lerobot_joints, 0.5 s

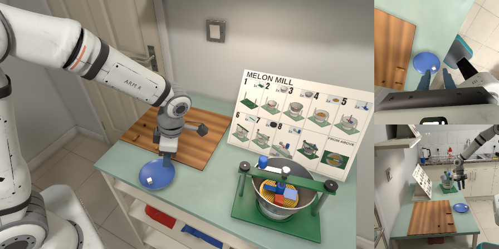R joints 8 15 122 9 53 29, 439 -23 157, -16 14 -98, -68 -73 0, 30. Torso joints 525. Base. Camera 224 -432 693, 45 60 -66, 75 -66 -8
{"j1.pos": 7.6, "j2.pos": 15.0, "j3.pos": 122.5, "j4.pos": 8.7, "j5.pos": 53.1, "j6.pos": 29.4, "grip.pos": 28, "t1.pos": 525.2, "forward.pos": 0.0, "left.pos": 0.0, "turn_left.pos": 0.0}

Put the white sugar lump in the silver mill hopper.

{"j1.pos": -3.5, "j2.pos": 21.1, "j3.pos": 129.4, "j4.pos": 7.6, "j5.pos": 42.5, "j6.pos": 15.6, "grip.pos": 28, "t1.pos": 525.2, "forward.pos": -0.2, "left.pos": 0.0, "turn_left.pos": 0.0}
